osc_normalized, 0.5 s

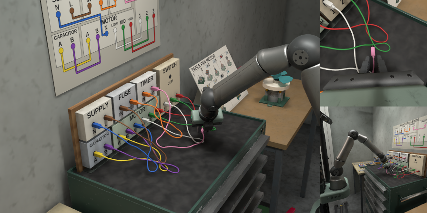R 585 -141 989, 35 -45 -82, -78 -62 1, 22. Camera -6 1069 1732, 49 -76 -43, -85 -53 -3

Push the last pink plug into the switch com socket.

[0.089, -0.111, -0.065, 0.000, 0.000, 0.000, 0.61]
